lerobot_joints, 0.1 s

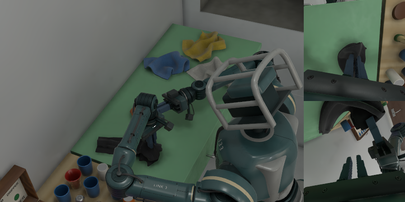R joints 56 68 -67 128 161 -1 111, 450 -91 922, 53 85 0, -81 50 31, 13. L joints 95 17 -81 98 96 -100 -116, 408 10 867, -1 1 -100, 31 95 0, 7. Torso joints 220. Base. Camera -222 990 2174, 39 -62 -68, -88 -46 -8
{"right_j1.pos": 55.6, "right_j2.pos": 68.4, "right_j3.pos": -67.1, "right_j4.pos": 128.5, "right_j5.pos": 161.0, "right_j6.pos": -0.7, "right_j7.pos": 111.5, "right_grip.pos": 12, "left_j1.pos": 94.6, "left_j2.pos": 16.7, "left_j3.pos": -80.9, "left_j4.pos": 98.4, "left_j5.pos": 96.3, "left_j6.pos": -100.0, "left_j7.pos": -115.6, "left_grip.pos": 6, "t1.pos": 219.5, "forward.pos": 0.0, "left.pos": 0.0, "turn_left.pos": 0.0}

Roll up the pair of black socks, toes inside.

{"right_j1.pos": 55.6, "right_j2.pos": 68.5, "right_j3.pos": -67.1, "right_j4.pos": 128.5, "right_j5.pos": 161.0, "right_j6.pos": -0.7, "right_j7.pos": 111.4, "right_grip.pos": 12, "left_j1.pos": 95.0, "left_j2.pos": 16.6, "left_j3.pos": -80.7, "left_j4.pos": 97.8, "left_j5.pos": 96.7, "left_j6.pos": -100.3, "left_j7.pos": -107.3, "left_grip.pos": 6, "t1.pos": 219.5, "forward.pos": 0.0, "left.pos": -0.1, "turn_left.pos": 0.0}
